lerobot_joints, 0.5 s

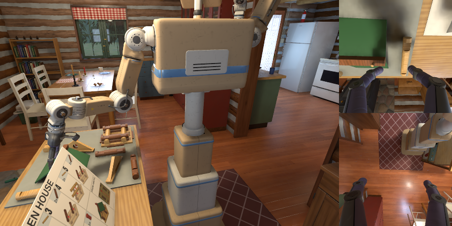R joints -3 146 20 117 -64 53 53, 283 -377 545, 0 0 -100, 0 100 0, 126, tips 0 -74 146, 0 74 147. L joints 1 14 118 92 9 -88 -124, -127 673 139, -2 28 -96, -100 -5 0, 56, tips 0 37 146, 0 -36 147. Torso joints 748. Base. Camera -867 344 635, 89 -21 -40, -24 -97 -1
{"right_j1.pos": -3.2, "right_j2.pos": 146.2, "right_j3.pos": 19.8, "right_j4.pos": 117.5, "right_j5.pos": -63.8, "right_j6.pos": 53.1, "right_j7.pos": 53.1, "right_grip.pos": 100, "right_thumb_x.pos": 0.0, "right_thumb_y.pos": -74.4, "right_thumb_z.pos": 146.1, "right_index_x.pos": 0.0, "right_index_y.pos": 73.7, "right_index_z.pos": 146.7, "left_j1.pos": 0.8, "left_j2.pos": 14.0, "left_j3.pos": 117.6, "left_j4.pos": 91.5, "left_j5.pos": 9.2, "left_j6.pos": -88.5, "left_j7.pos": -124.1, "left_grip.pos": 44, "left_thumb_x.pos": 0.0, "left_thumb_y.pos": 36.5, "left_thumb_z.pos": 145.8, "left_index_x.pos": 0.0, "left_index_y.pos": -35.9, "left_index_z.pos": 146.5, "t1.pos": 747.7, "forward.pos": 0.0, "left.pos": 0.0, "turn_left.pos": 0.0}

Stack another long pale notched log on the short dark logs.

{"right_j1.pos": -3.4, "right_j2.pos": 146.3, "right_j3.pos": 19.8, "right_j4.pos": 117.5, "right_j5.pos": -63.8, "right_j6.pos": 53.0, "right_j7.pos": 53.1, "right_grip.pos": 100, "right_thumb_x.pos": 0.0, "right_thumb_y.pos": -74.4, "right_thumb_z.pos": 146.1, "right_index_x.pos": 0.0, "right_index_y.pos": 73.6, "right_index_z.pos": 146.8, "left_j1.pos": -5.1, "left_j2.pos": 24.6, "left_j3.pos": 127.0, "left_j4.pos": 64.0, "left_j5.pos": 7.6, "left_j6.pos": -74.4, "left_j7.pos": -131.7, "left_grip.pos": 44, "left_thumb_x.pos": 0.0, "left_thumb_y.pos": 36.7, "left_thumb_z.pos": 145.8, "left_index_x.pos": 0.0, "left_index_y.pos": -36.0, "left_index_z.pos": 146.5, "t1.pos": 748.0, "forward.pos": 0.1, "left.pos": 0.2, "turn_left.pos": 0.0}
